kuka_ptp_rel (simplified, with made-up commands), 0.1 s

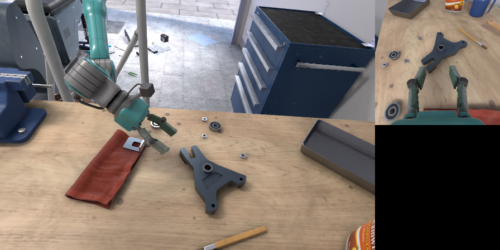R joints 29 56 68 45 -88 135, 1115 -271 1091, 71 40 -57, 49 -87 0, 54. Camera 1384 -524 1491, -46 57 -68, 72 69 9

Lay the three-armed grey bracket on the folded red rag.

PTP_REL {A1 -1.14, A2 2.21, A3 -4.78, A4 0.02, A5 2.91, A6 -1.08}
GRIP(51.1)
